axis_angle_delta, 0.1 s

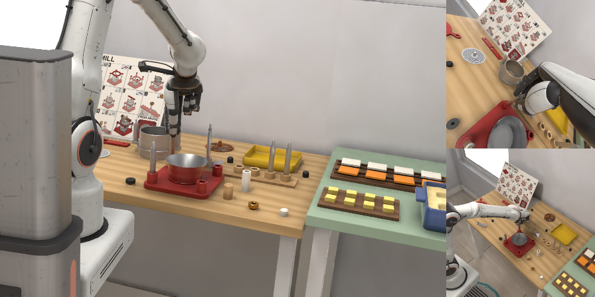R 638 -79 137, 2 0 -100, 97 25 2, 5, tips 22 54 177, 34 81 178, 9 81 178, -14 61 80, -31 59 72. Base. Camera -944 -441 596, 95 13 -30, 16 -98 8

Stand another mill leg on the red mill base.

position: 0.0 0.0 -0.5; gripper: 0.0; thumb: 0.0 0.7 -0.2; index: -0.1 -0.4 -0.1; middle: 0.0 -0.4 -0.2; ring: 0.0 0.0 0.0; little: 0.1 0.0 0.0
